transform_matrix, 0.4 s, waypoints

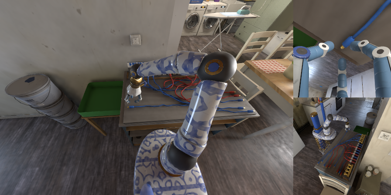R 423 219 91, 1 22 -97, -99 -14 -4, 35, tips 0 -26 147, 22 13 146, -22 13 147. Base. Head -4 53. Camera 14 146 651, 60 -4 -80, -7 -100 0
matrix: 0.147 -0.989 0.008 0.423 -0.964 -0.142 0.224 0.219 -0.221 -0.040 -0.974 0.091; gripper: 0.035; thumb: 0.000 -0.026 0.147; index: 0.022 0.013 0.146; middle: -0.022 0.013 0.147
base: 0.000 0.000 0.000
head: -0.070 0.925

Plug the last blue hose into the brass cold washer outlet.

matrix: 0.151 -0.989 0.005 0.401 -0.964 -0.146 0.224 0.218 -0.220 -0.038 -0.975 0.078
